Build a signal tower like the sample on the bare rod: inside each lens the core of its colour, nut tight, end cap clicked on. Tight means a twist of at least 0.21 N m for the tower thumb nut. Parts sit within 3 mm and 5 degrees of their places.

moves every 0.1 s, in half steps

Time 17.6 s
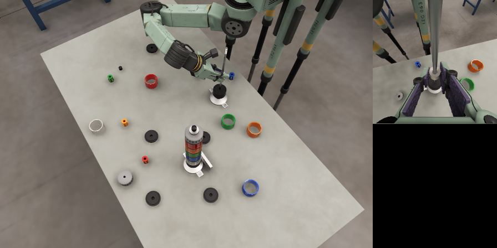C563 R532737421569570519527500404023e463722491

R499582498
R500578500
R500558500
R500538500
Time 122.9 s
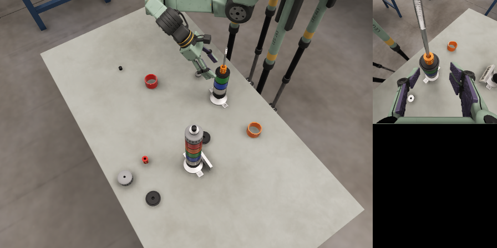C563 R520725420560579484474500403072e467719508

R484570447505474526500
R490570437504474528500
R492568428502474529500
R496566422500474530500
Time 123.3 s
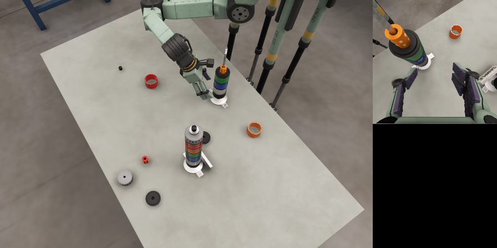C563 R517739407545589497494500400078e464716489

R499564420499474528500
R499562417496472528500
R497558421495474529500
R495554425495474529500
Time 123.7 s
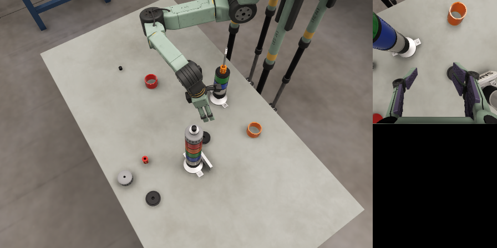C563 R517753390526596504514500401078e466713468

R492550431492474529500
R491548436491474527500
R491548446491476525500
R492544461492482519500
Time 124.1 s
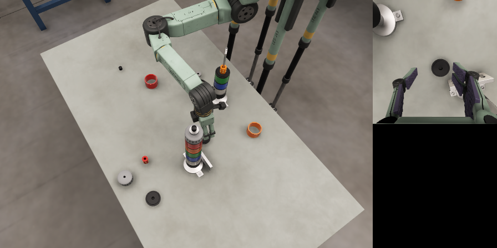C563 R514763376506600503533501405078e470710454

R496538475494488512500
R499530486495494506500
R501520494
R500510500498498501500
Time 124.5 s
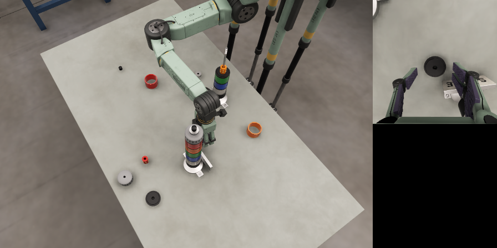C563 R514770372500600500538500407078e471712452

R500504500
hold
hold
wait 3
R500508500
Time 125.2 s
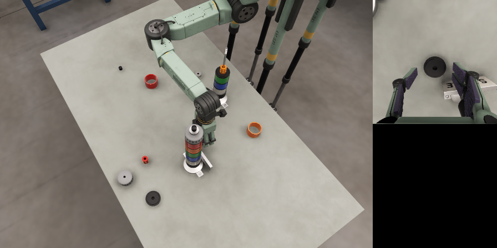C563 R514770372500600500538500408078e471712452

R500516500
R500520500
R500520500
R500514500
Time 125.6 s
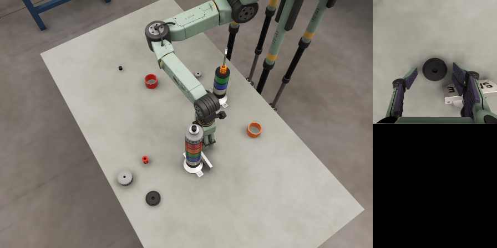C563 R514775372500600500538500408078e471714452

R500510500
hold
hold
hold
R500500500500500500476
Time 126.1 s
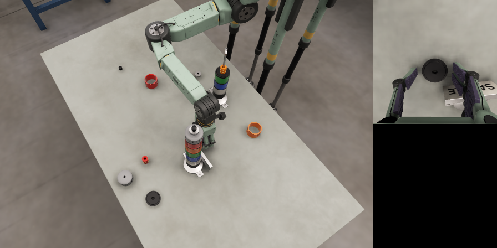C563 R514775372500600500538500408078e471714452

hold
hold
hold
hold
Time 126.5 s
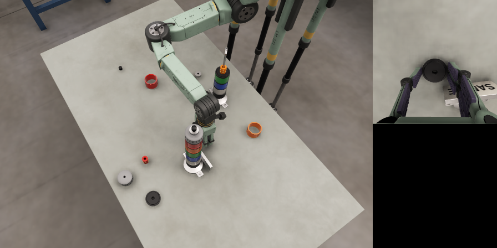C563 R514775372500600500538500408057e471714452

hold
R503486500
R507464502500500500496
R529448508
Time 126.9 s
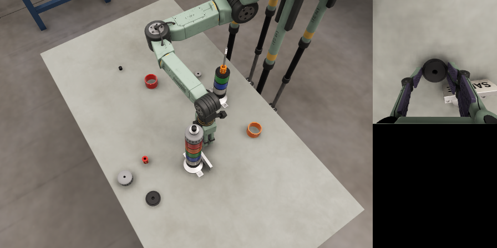C563 R515772372500600500539500408057e471713452

R561444514
R586452517
R596472519
R599482517e526498452
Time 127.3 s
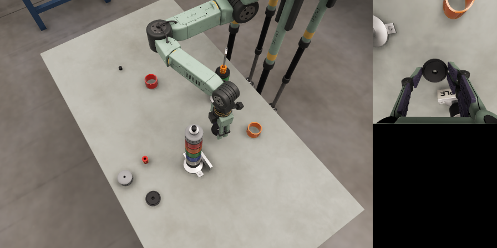C563 R531762376499600500538500408057e474707445

R603482512
R603482506500502500500
R604484503
R591494503500502497500
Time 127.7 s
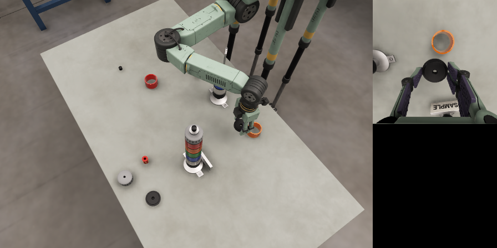C563 R554758377499600500538500407057e482705432

R567504501500502497500
R540512502
R518516501
R508514501
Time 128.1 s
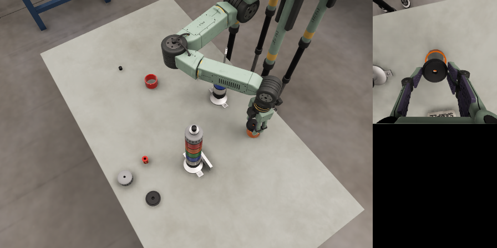C563 R564760378500600500537500407057e488706426

R503508500
R500504500
hold
hold
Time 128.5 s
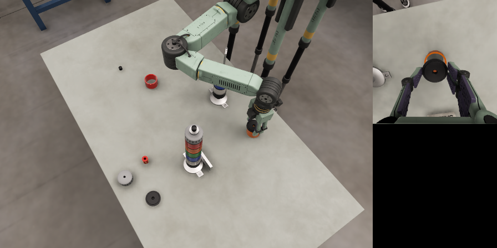C563 R564762378500600500537500407057e488706425

hold
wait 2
R507506502
R514512505
R514516505
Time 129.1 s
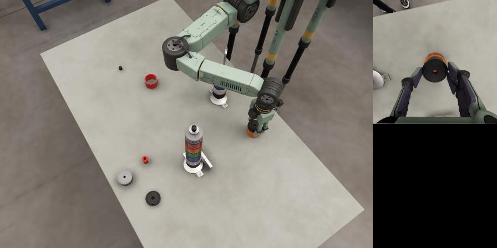C563 R566763378500600500537500407057e488707425

R510516503
R506516501
R502514499
R500510500
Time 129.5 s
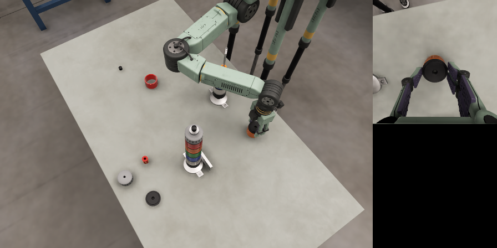C563 R567767378500600500537500407057e489709424

R500506500
hold
hold
hold
R500500500500500500523
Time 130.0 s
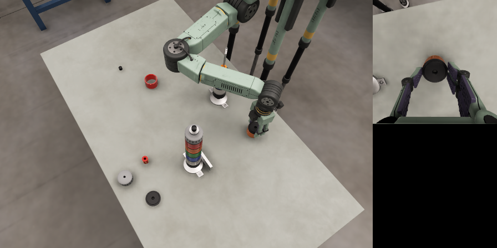C563 R567767379500600500537500407057e489709424

hold
hold
hold
hold
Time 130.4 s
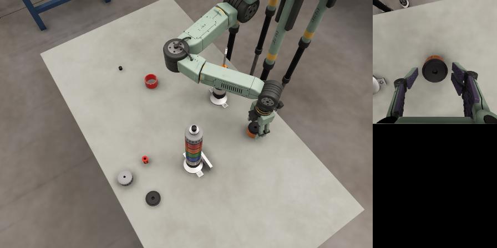C563 R567767378500600500537500407079e489709424

hold
R500500500502502496500
R500502500504506489500
R498506501507510479500
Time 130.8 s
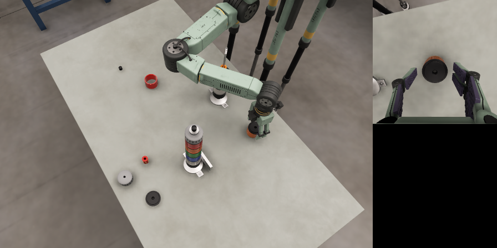C563 R567767379504600502535500406080e488710425

R497508500509512473500
R499508498511514469500
R499508498510516467500e476560541
R498508501509516465500
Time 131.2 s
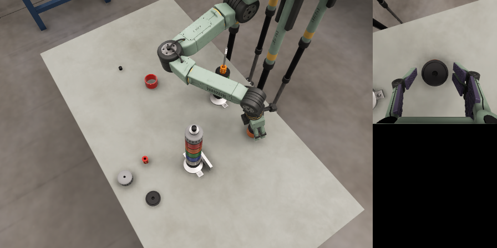C563 R567769378527596507525500403080e483721433

R498508501507516467500
R497508500506516465500
R500508500506514465500
R498508501504514466500
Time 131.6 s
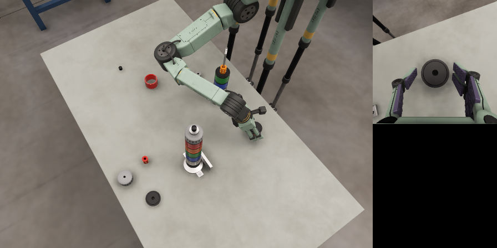C563 R567771379551585507514500401080e479734444

R497506500504514466500
R497504500502514470500
R500504500501510479500
R501504502500506487500
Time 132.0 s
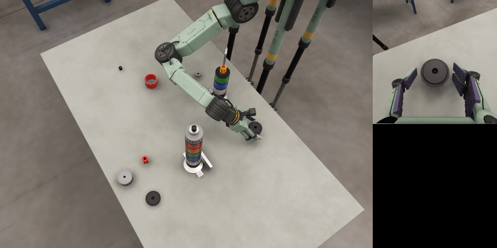C563 R566772379569572502504500400080e479745454

R500502500501502494500
hold
hold
hold
R500500500500500500473
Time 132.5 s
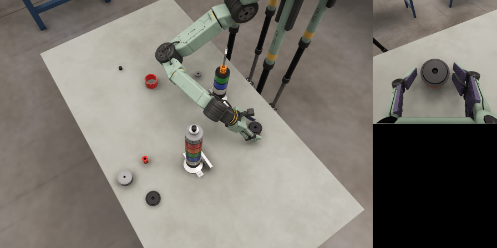C563 R566772379571571502503500400080e479747455

hold
hold
hold
hold
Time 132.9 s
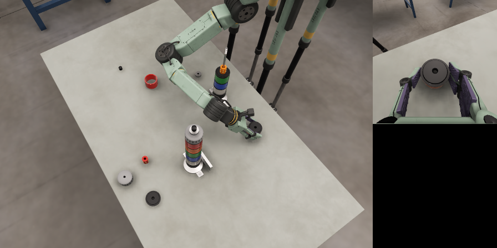C563 R566772379571571502503500400057e479747455

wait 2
R500500500500500500495
R498486501
R498462504
R495434509
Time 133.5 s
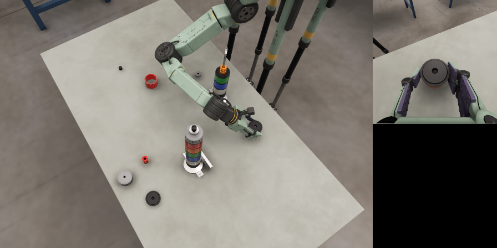C563 R566768379571571502503500400057e478745454

R487410515
R480398523
R478396530
R476398534
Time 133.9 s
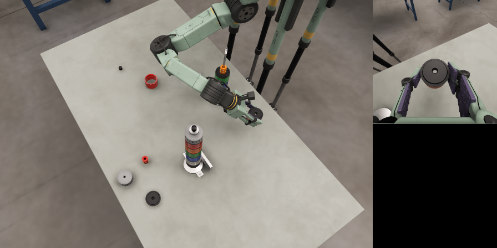C563 R562747384571571501503499400057e474735455

R473398534
R471400535
R470402536
R467402536502500499500
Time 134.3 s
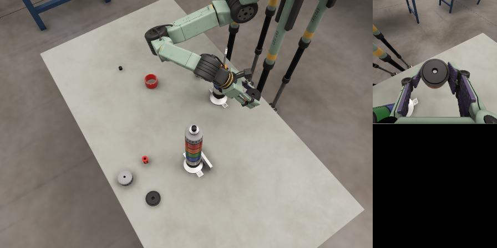C563 R556725392571571501503499400057e470724458

R465402537
R465400537
R464402538
R462402539
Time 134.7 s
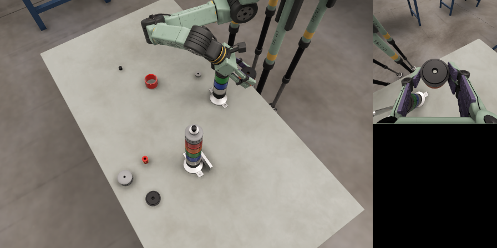C563 R548703400571571501502500400057e467712463

R462408542
R457414549
R452426559
R449454568
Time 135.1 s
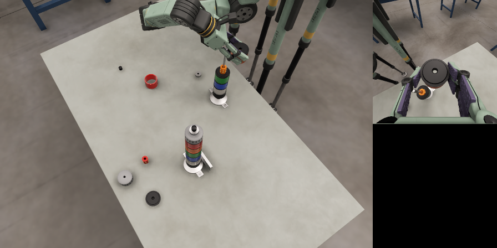C563 R539685411571571501502500400057e465703469

R453500569
R465534553
R481552525
R495548504
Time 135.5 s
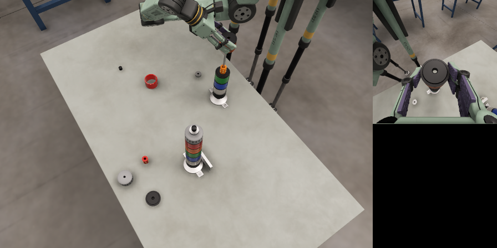C563 R532689422571570501502500400057e464711479

R502538499501500502500
R500524500
R500516500
R499510498
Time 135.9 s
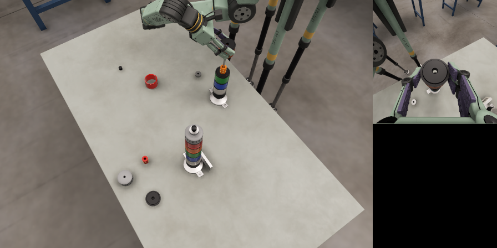C563 R532695422571571502502500400057e464716480

hold
hold
R500500500
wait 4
R500504500
R501508502
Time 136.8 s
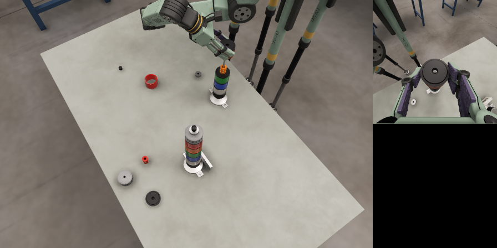C563 R532696422571571502502500400057e464716481

R500508500
R500508500
R500506500
R500506500
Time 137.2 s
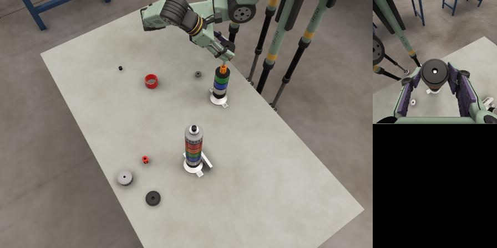C563 R532698422571571502502500400057e464718481

hold
hold
hold
R498516501
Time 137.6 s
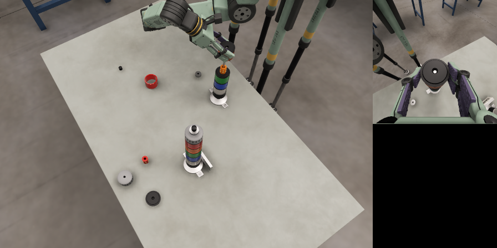C563 R532699422571571502502500400057e464718481

R497536500e499512528
R497552500e501512537
R500560500e503528533
R500568500
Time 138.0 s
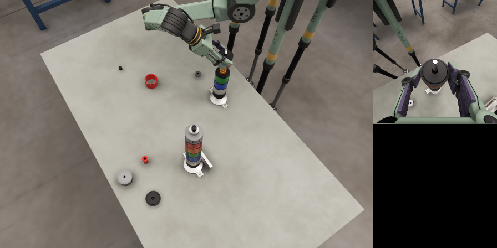C563 R532711422571570502502500400057e465723487

R500566500
R500552500
R500534500
R499522498
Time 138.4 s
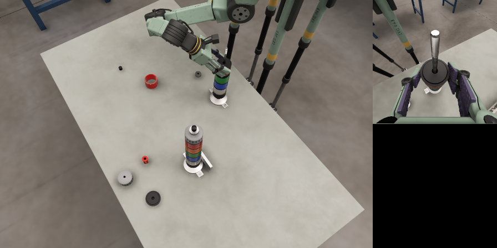C563 R532721422571570502502500400057e467732490

R500516500
R498512501
R498508501
hold
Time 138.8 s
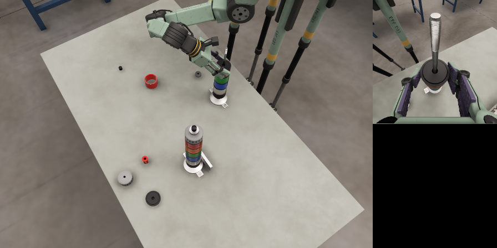C563 R532724422571571502502500400057e467734491

R500500500
hold
hold
R500500500500500500519
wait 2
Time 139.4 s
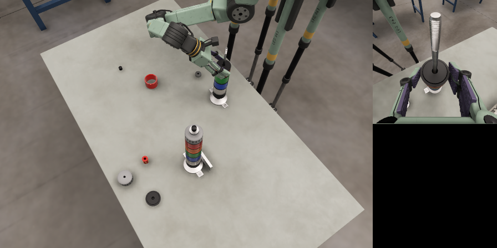C563 R532724422571571502502500400064e467734491

hold
hold
hold
R489492499e494480512
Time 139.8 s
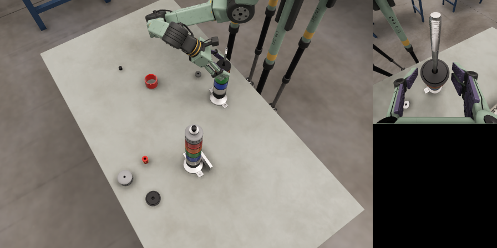C563 R532724422571571502502500400076e467734491

R469480499e488450524
R442480494500504500500e490444536
R418494485500510500500e495450542
R406518474500514503470e498464540
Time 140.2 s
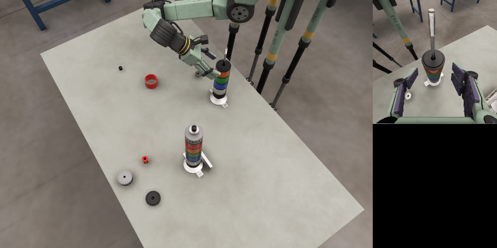C563 R520721420571571499499500400076e466723498

R410542466500516503500e501494524
R420552456500518503500
R423552443500518503500
R427544432500518503500
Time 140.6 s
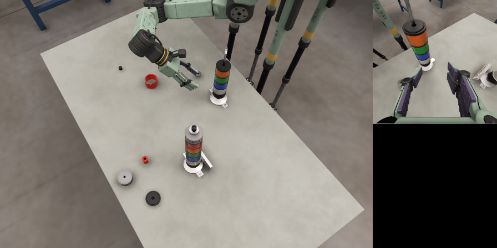C563 R501730411569571490486500401053e466724499

R429540424500518503500
R430536420500518503500
R432534419500518503500
R434532417498520501500
